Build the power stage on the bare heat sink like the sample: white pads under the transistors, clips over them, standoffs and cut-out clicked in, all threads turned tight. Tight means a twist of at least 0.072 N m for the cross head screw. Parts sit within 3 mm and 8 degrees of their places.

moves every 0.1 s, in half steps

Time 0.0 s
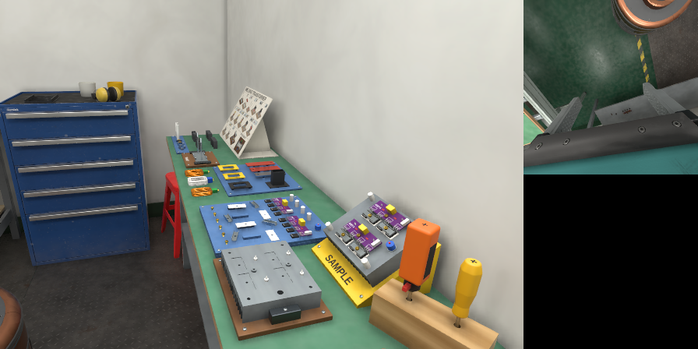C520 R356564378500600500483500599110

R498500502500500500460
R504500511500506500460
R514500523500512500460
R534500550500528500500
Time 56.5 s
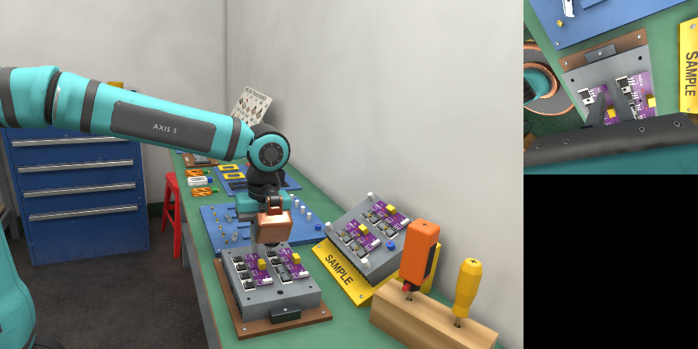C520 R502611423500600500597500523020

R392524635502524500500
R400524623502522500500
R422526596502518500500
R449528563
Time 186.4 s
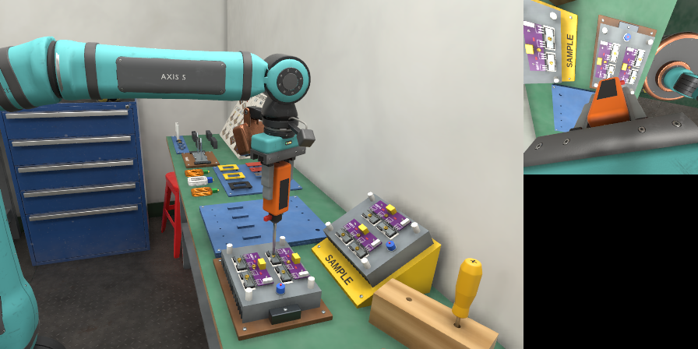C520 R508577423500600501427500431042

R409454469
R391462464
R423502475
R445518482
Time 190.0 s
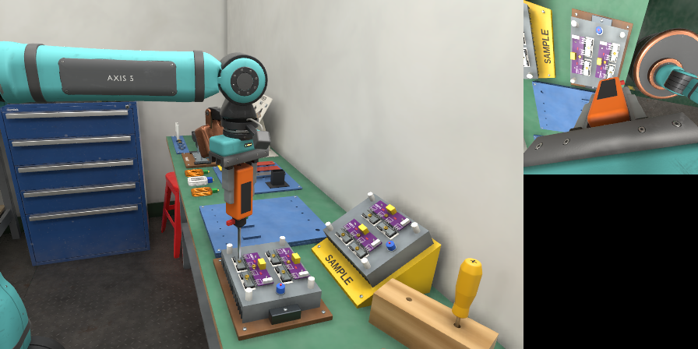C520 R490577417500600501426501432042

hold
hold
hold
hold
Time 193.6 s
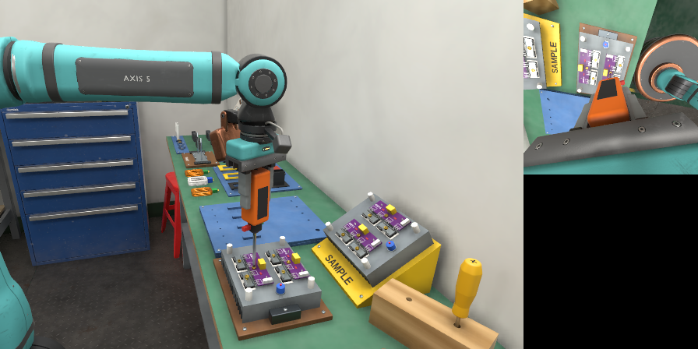C520 R498577412500600501426500432042

hold
hold
hold
hold
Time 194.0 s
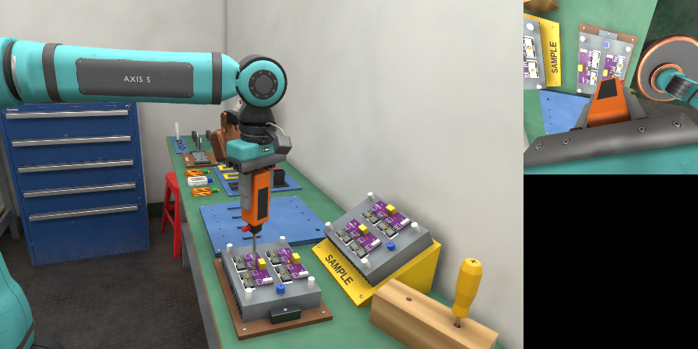C520 R498577412500600501427500432042

hold
hold
hold
hold
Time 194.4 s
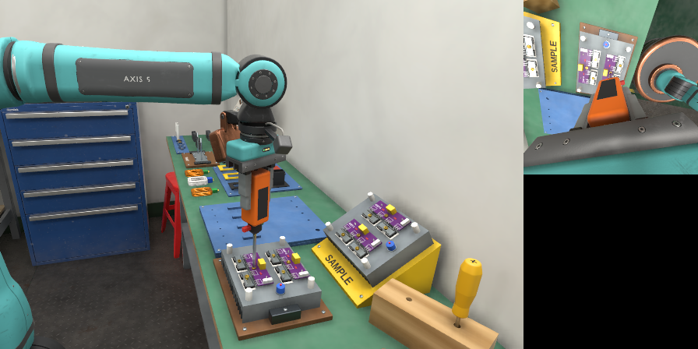C520 R498577412500600500428500431042

hold
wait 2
R497490497
R496472493
R488462472
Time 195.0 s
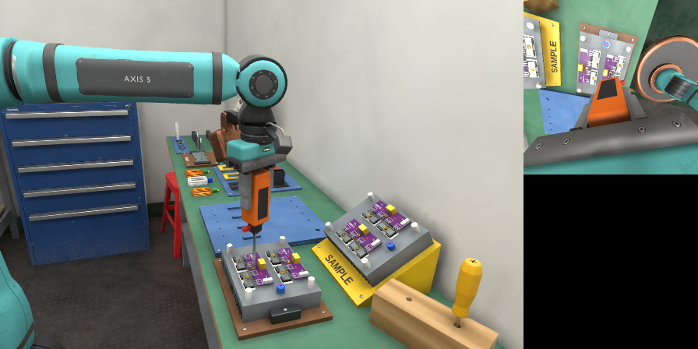C520 R498577412500600501427500431042

R479456450
R474464440
R480496454
R490522475
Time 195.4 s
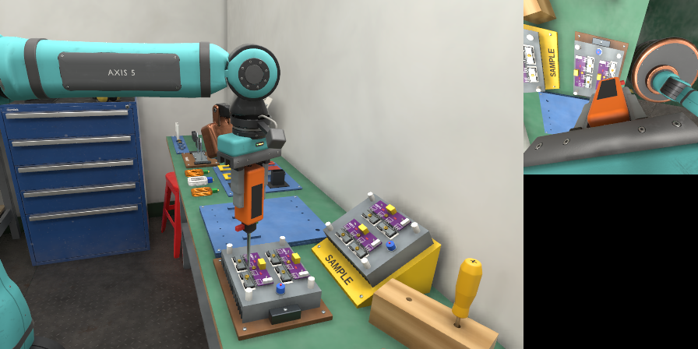C520 R495573404500600501426501432042

R494522489
R496516496
R497512497
hold
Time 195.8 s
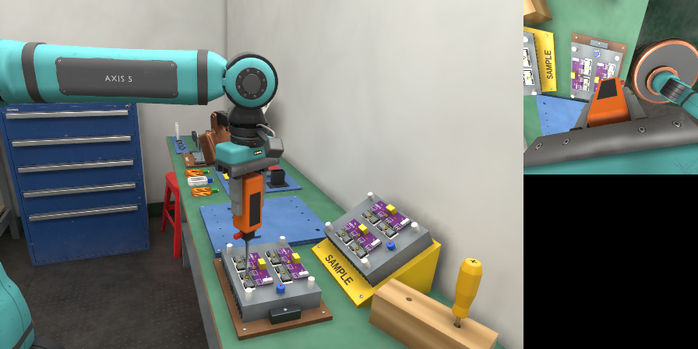C520 R494576403500600501426501432042

R500512497
hold
hold
R499512499
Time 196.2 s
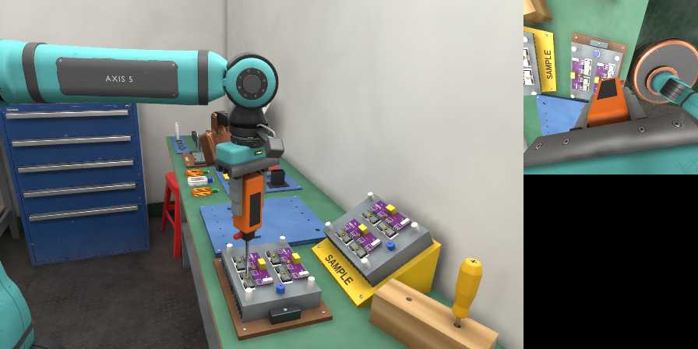C520 R494576403500600501426501432042

hold
hold
R500512497
R500512497
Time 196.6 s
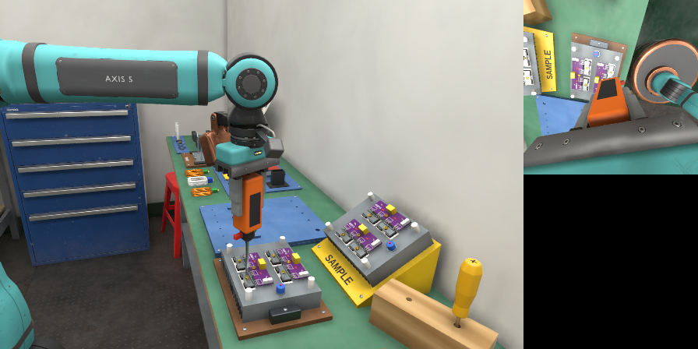C520 R494576403500600500426500432042

hold
hold
R497512497
hold
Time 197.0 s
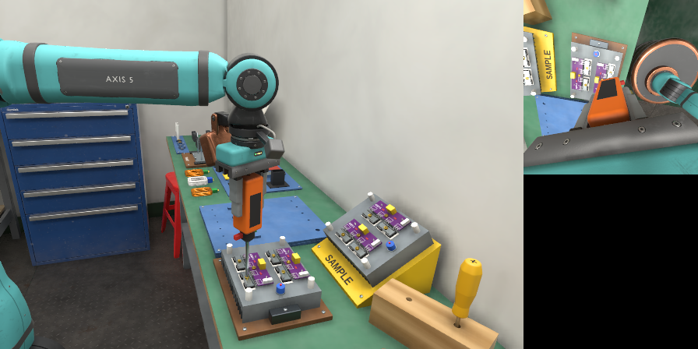C520 R494576403500600501426500432042

R499512499
R500512497
R500512497
hold
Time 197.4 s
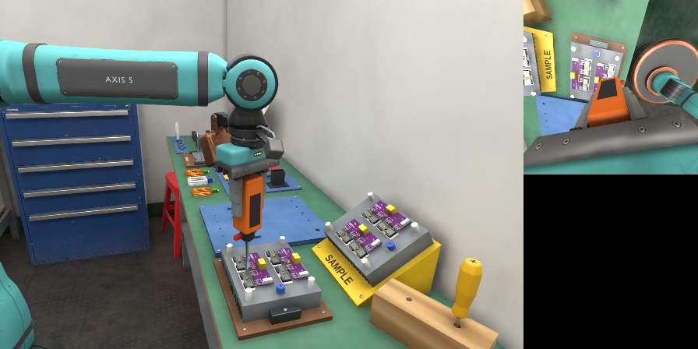C520 R494576403500600501426500432042

hold
hold
hold
hold
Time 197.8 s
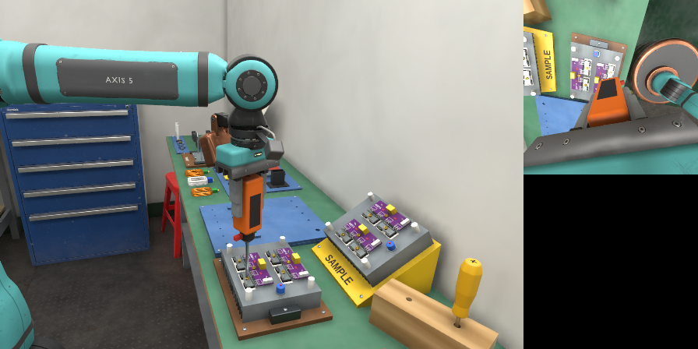C520 R494577403500600501426501432042

hold
hold
hold
hold
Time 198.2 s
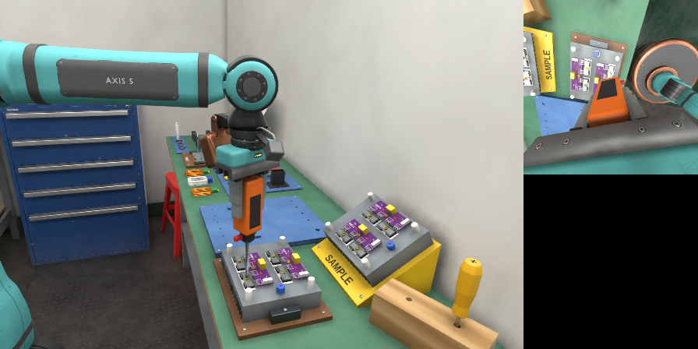C520 R494577403500600501426501432042

hold
hold
hold
hold
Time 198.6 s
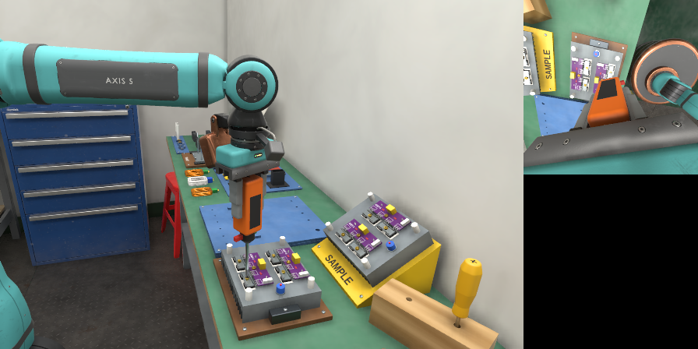C520 R494577403500600501427501432042

hold
hold
hold
hold
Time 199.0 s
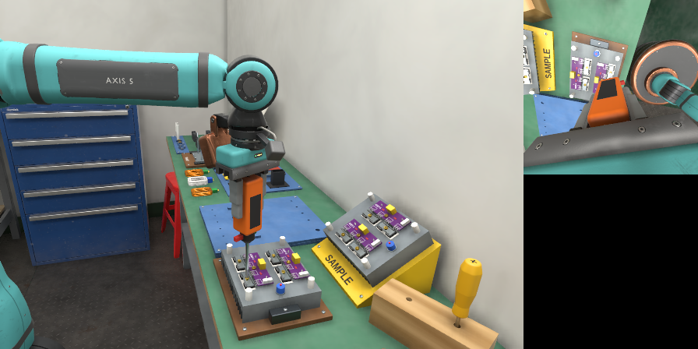C520 R494577403500600501427500431042

R499490499
R504472496
R534460491
R572452482
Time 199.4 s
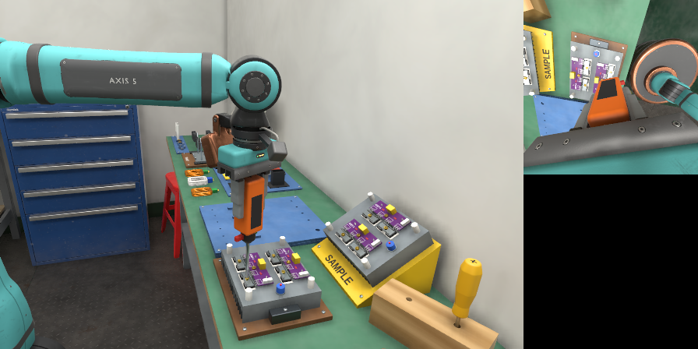C520 R495577402498600501427499431042

R619450472
R643476469
R660490468
R663490465
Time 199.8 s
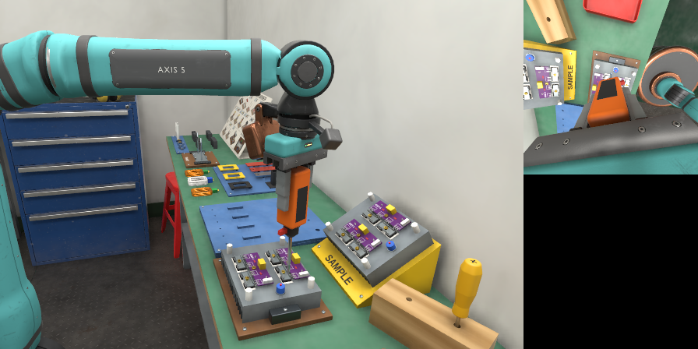C520 R515571398500600500426500432042

R663488465
R661488464
R661488466
R657490468
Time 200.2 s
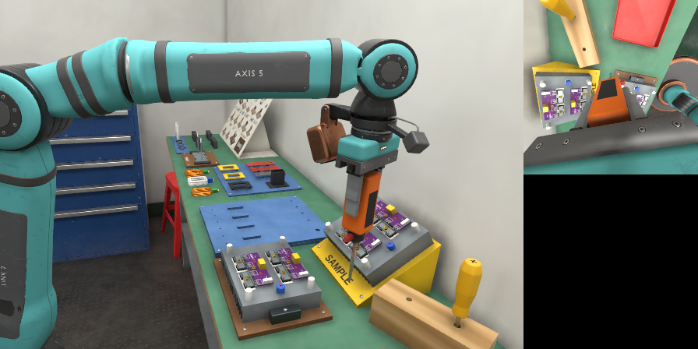C520 R547569392500600500426500432042

R642494470
R621502472
R576514483
R538522491
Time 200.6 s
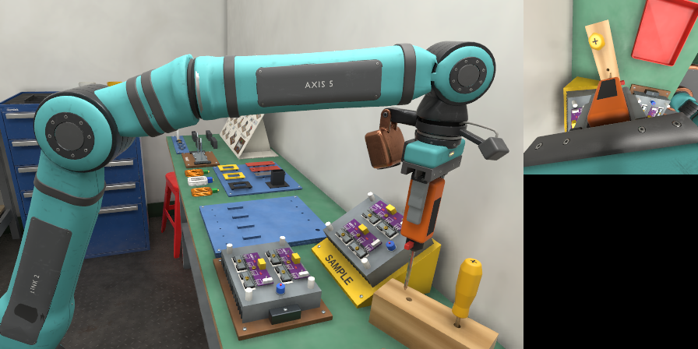C520 R569570387499600500426500432042

R508516497
hold
hold
hold
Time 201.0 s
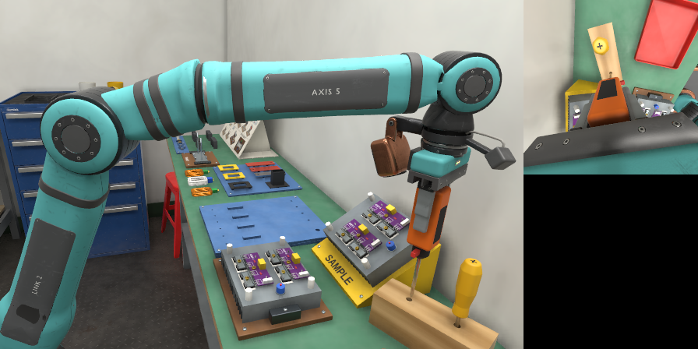C520 R570572387500600500426500432042

R496500502
R494506503
R494524503
R496544502
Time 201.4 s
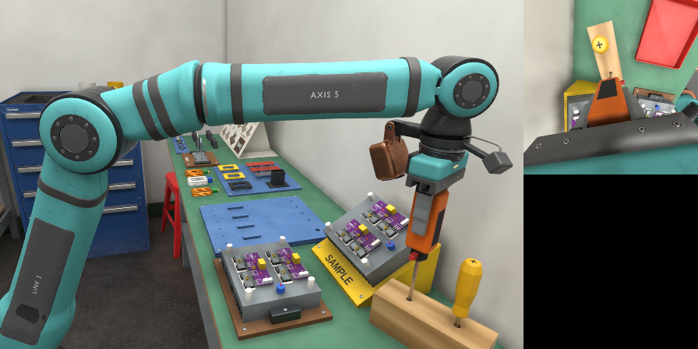C520 R570575387500600500426500432042

R497566500
R497576497
R496566499
R496548499
